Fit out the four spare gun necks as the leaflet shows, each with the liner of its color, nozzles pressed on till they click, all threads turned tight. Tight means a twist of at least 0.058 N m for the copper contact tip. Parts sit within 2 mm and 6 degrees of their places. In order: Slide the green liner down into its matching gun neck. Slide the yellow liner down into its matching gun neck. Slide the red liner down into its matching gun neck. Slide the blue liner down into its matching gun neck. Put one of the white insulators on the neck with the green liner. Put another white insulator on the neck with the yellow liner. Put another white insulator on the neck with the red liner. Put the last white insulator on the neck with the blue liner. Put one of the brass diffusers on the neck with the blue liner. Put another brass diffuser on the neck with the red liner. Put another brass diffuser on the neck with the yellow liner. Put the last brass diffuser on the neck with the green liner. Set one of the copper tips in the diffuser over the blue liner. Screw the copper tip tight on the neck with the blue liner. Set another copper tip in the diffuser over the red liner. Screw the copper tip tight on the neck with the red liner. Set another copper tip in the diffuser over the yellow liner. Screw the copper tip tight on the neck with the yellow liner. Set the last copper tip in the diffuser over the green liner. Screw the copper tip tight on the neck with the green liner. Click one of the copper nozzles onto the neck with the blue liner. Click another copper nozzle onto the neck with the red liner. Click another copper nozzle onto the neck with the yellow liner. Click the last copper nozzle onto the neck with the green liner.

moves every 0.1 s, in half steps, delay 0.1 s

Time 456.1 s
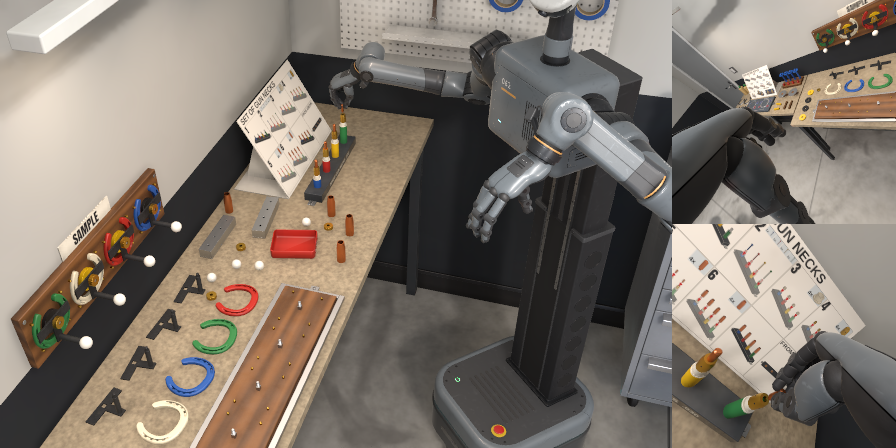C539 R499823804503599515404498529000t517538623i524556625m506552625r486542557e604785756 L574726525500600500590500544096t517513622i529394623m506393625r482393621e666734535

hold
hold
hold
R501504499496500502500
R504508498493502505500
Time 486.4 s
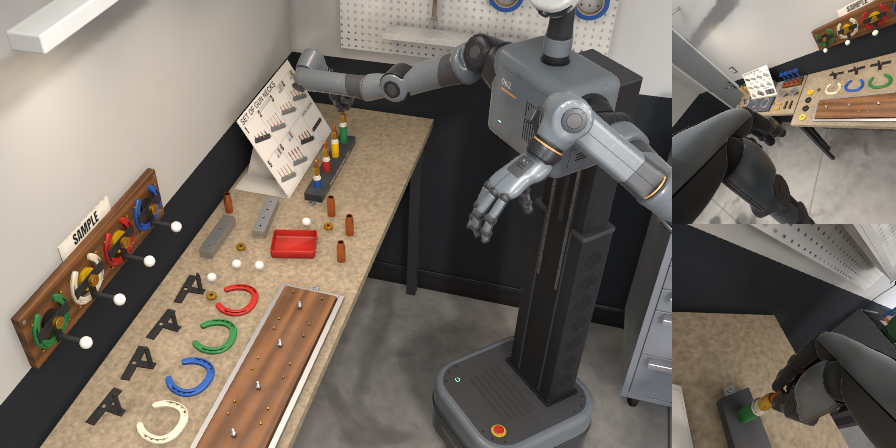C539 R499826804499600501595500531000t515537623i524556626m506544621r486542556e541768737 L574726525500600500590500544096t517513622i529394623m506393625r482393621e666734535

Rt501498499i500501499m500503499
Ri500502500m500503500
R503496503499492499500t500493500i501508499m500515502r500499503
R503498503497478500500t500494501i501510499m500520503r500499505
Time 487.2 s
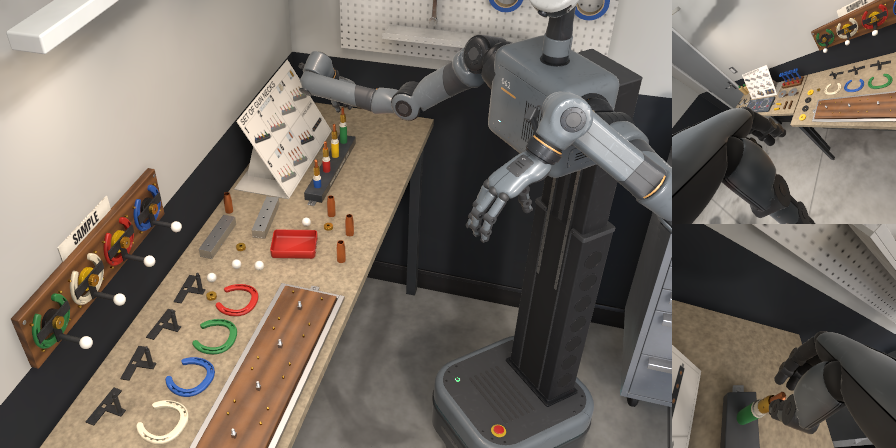C539 R499826805499600500572501569021t517530623i525565624m506569624r487541564e550781732 L573726525500600500590500544096t517513622i529394623m506393625r482393621e666734535

R501498499500396500500m500495500
R503500500500396500500r500500501
R501500501500396500500t500503500i500496500m500496500
R499500501499396501500m500495500
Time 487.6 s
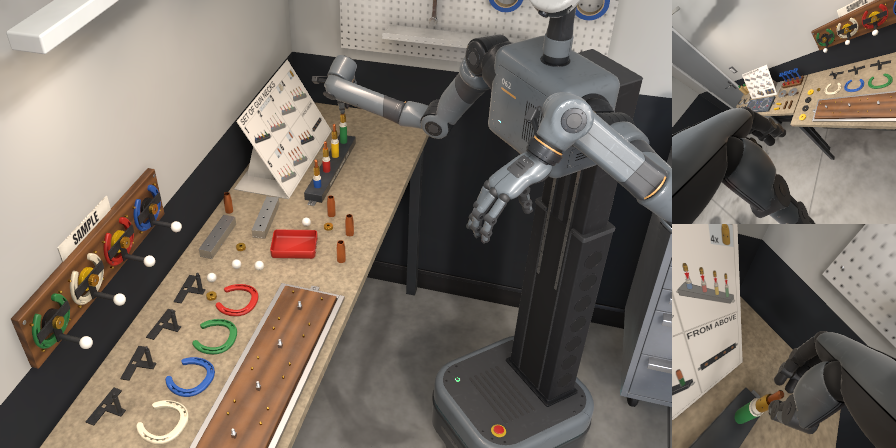C539 R499826804500600500502500600019t517529623i525564624m506564624r487541566e571796731 L574726525500600500590500544096t517513622i529394623m506393625r482393621e666734535

R497500500499396501500t500503500i500496500m500495500
R497498500499396501500t500503500i500496500m500495500
R497498500499396501500t500503500i500496500m500495500
R497498503499396501500t500503500i500495500m500495500
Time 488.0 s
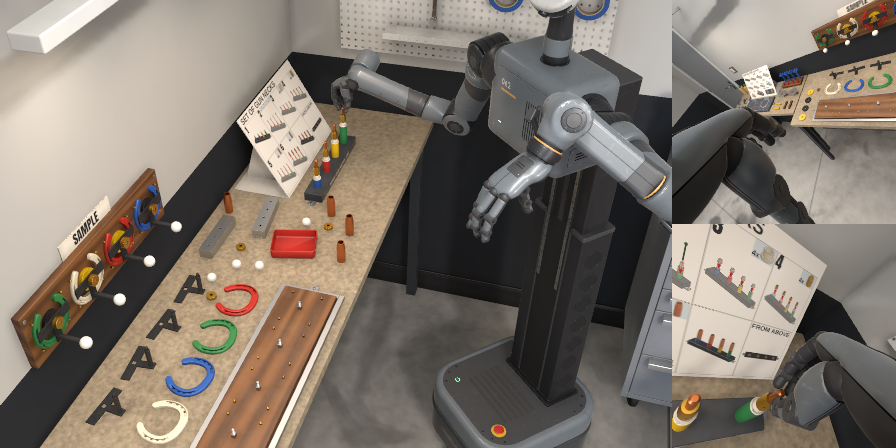C539 R499826804500600500438500578010t517533623i525559625m506559625r487541567e588798737 L574726525500600500590500544096t517513622i529394623m506393625r482393621e666734535

R497498503499416501500t500503500i500495500m500495500
R496498502499456501500t500499500i500498500m500498500
R497498500t501506498i500497498m500498498r500500499
R499498499497500500500t502515495i500494497m500495497r500500497
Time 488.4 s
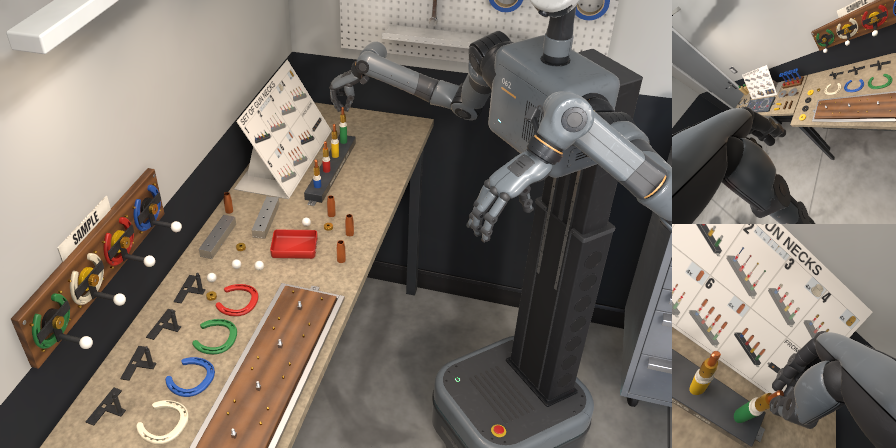C539 R499826805499600500405499531005t517533624i524556625m506553625r487541567e595792748 L574726525500600500590500544096t517513622i529394623m506393625r482393621e666734535

Rt502518494i499492497m500494497
R499498501499520501500t502515495i499493497m500497498r500500497
R499498501500562500500t503519493i499490496m500497498r500500497
R497498503500594500500t503521491i499488495m500496497r500500497
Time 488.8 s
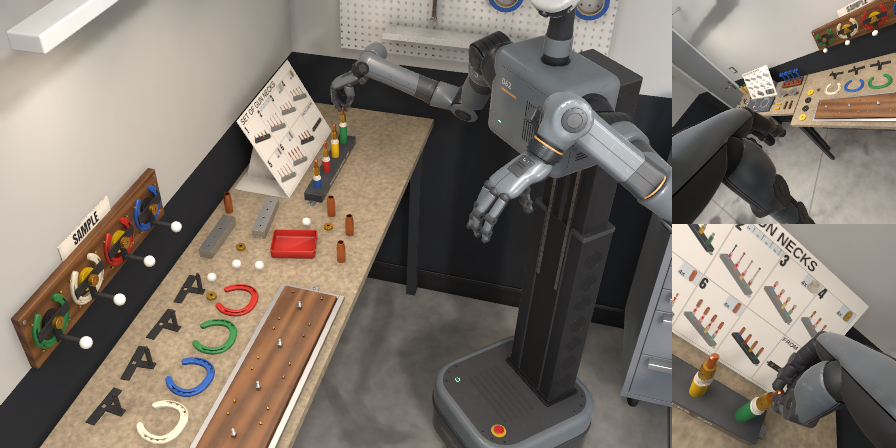C539 R499826805499600499409500542000t516537623i524556624m506548621r487541563e595792747 L574726525500600500590500544096t517513622i529394623m506393625r482393621e666734535

R497498503500604500500t504523490i499486494m500495497r500500497
R497498503500606500500t506526488i499485494m500495497r500500497
R497498503503608500500
R497498503503608500500t506527488i499484493m500494497r500501498
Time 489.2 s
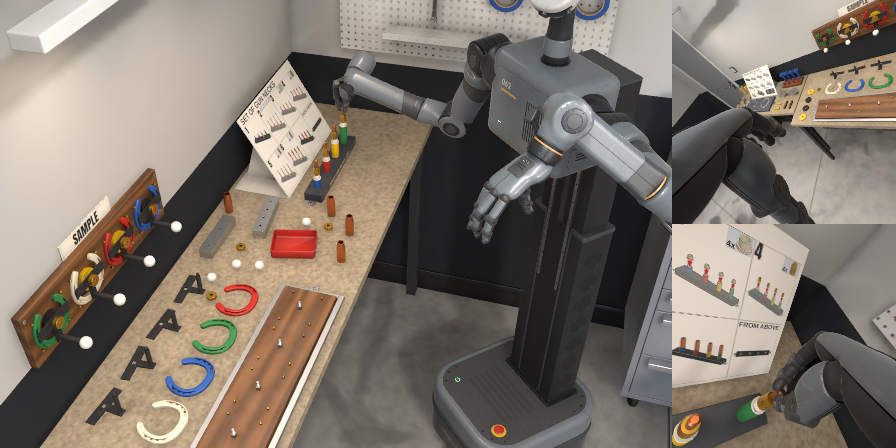C539 R499826804499600498463501593000t515538622i524555624m506547620r487541559e584798735 L574726524500600500590500544096t517513622i529394623m506393625r482393621e666734535

R499498504501606499500t507527488i499484493m500493497r500501498
R499498504501606499500i499484493
R499498504501606499500
R500498503501606499500t508528487i499484493r500501499
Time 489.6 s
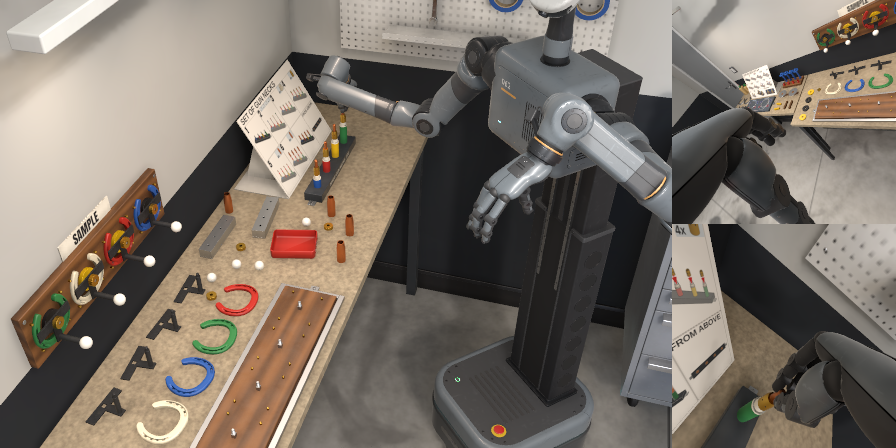C539 R499826804499600499540501592000t514538622i524554624m506545620r487542557e565793729 L574726524500600500590500544096t517513622i529394623m506393625r482393621e666734535

R500498503501604499500
R500498503501592499500
R500498503501568499500t507528487m500493496
R503498503500542500500
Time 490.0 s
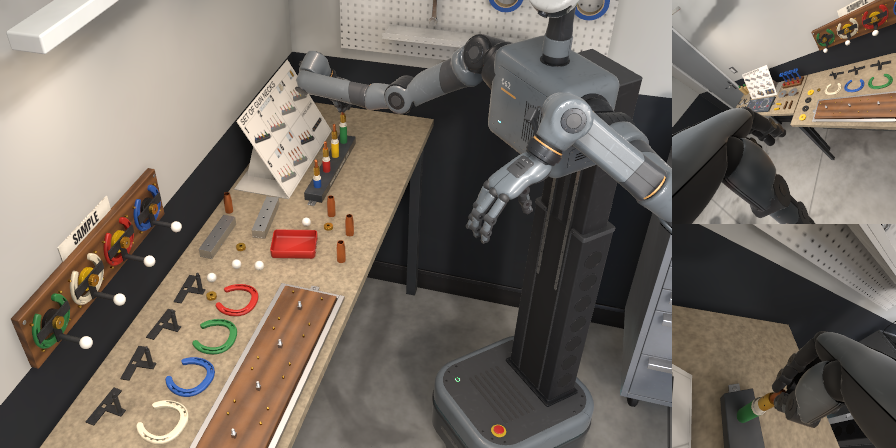C539 R499826804499600500590501544000t513539622i524554624m506546621r486543556e545776733 L574726525500600500590500544096t517513622i529394623m506393625r482393621e666734535

hold
hold
R501496501500502500500t507524490i499487495m500493496
R501494501t503510497i500495498m500497499
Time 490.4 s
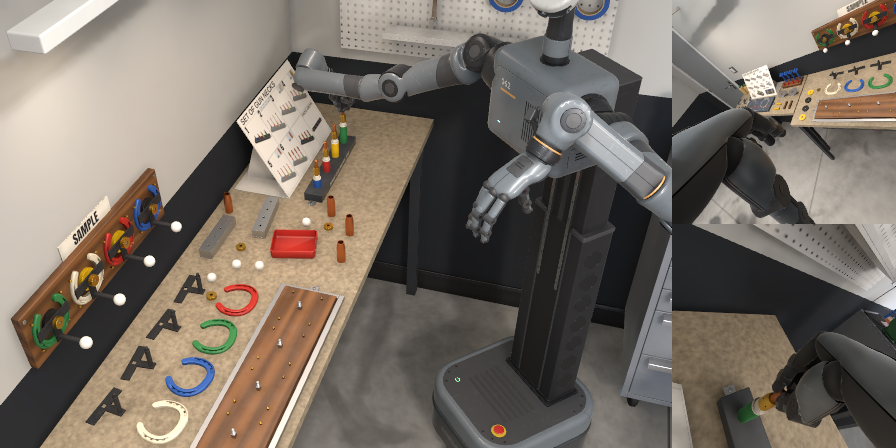C539 R499826804499600500595501532000t512539622i524553624m506546621r486543556e541768736 L573726525500600500590500544096t517513622i529394623m506393625r482393621e666734535

Rt500499500i500500499m500501500
Ri500501500
Rt501499500i500502500m500502500
R501496501500498500500t501499500i500502500m500503500
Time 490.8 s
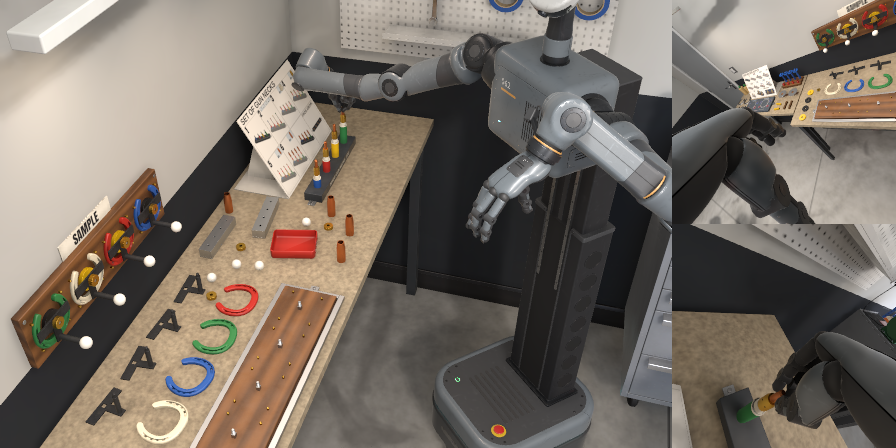C539 R499826804499600500595501532000t511536622i524555624m506547621r486543556e540768736 L574726525500600500590500544096t517513622i529394623m506393625r482393621e666734535

R501498501500484500500t501496500i500504500m500506501r500500501
R501500501500466500500t502494500i501508500m500515502r500499505
R501502501500436500500t503495501m500518503r500497506e548580465
R503502503500410500500t503497501i500504500m500516502r500498507
